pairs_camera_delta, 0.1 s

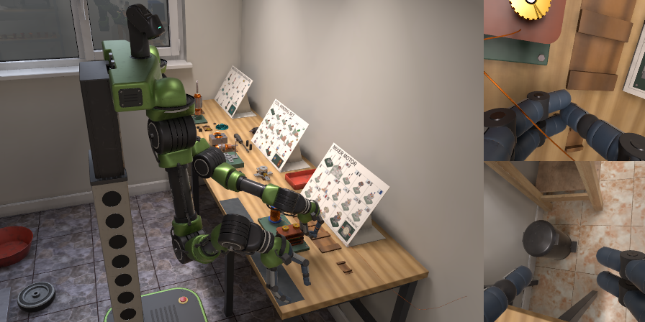R 143 340 1079, 47 87 13, -81 49 -33, 54, tips 0 -36 145, 12 35 147, -12 35 147. L 279 278 1568, 28 77 57, 86 -47 21, 0, tips 0 5 144, 12 -3 146, -12 -4 146. Base. Camera 1074, 3 -88 -47

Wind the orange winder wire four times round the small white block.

R: position x=+0 y=+0 z=+0 grip=+1 thumb thumb_x=+0 thumb_y=+0 thumb_z=+0 index index_x=+0 index_y=+0 index_z=+0 middle middle_x=+0 middle_y=+0 middle_z=+0 | L: position x=+7 y=-3 z=-5 rotation rx=-1.3 ry=+4.6 rz=-1.3 grip=+1 thumb thumb_x=+0 thumb_y=-1 thumb_z=+0 index index_x=+0 index_y=+1 index_z=-1 middle middle_x=+0 middle_y=+0 middle_z=+0
